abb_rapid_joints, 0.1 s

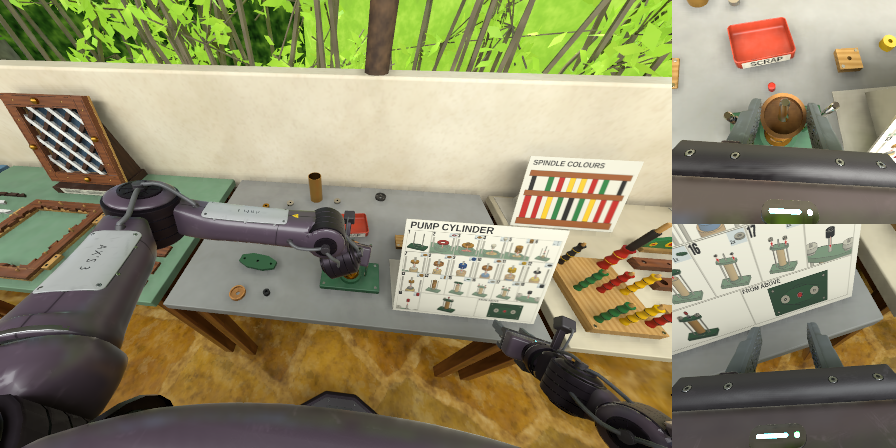R joints 61 101 -123 126 20 -35 -94, 368 -423 96, 68 -18 -71, -25 -97 0, 50. L joints 82 24 -101 107 -57 -53 -30, 530 -2 181, 69 -13 -71, -18 -98 0, 49. Torso joints 822. Base. Camera 134 6 712, 67 7 -74, 10 -99 0
T_ROB_R: MoveAbsJ [61.2,100.8,-122.6,126.0,19.5,-34.5,-94.2], vmax, fine, tool0;
T_ROB_R: g_MoveTo 49.8;
T_ROB_L: MoveAbsJ [82.1,24.2,-101.2,107.3,-57.4,-53.1,-29.7], vmax, fine, tool0;
T_ROB_L: g_MoveTo 48.9;
Set_torso [821.6];
Set_base [0.0,0.0,0.0];

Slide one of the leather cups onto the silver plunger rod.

T_ROB_L: MoveAbsJ [80.8,24.0,-104.7,105.7,-50.5,-54.1,-33.6], vmax, fine, tool0;
T_ROB_L: g_MoveTo 39.9;
Set_base [0.2,0.0,0.0];
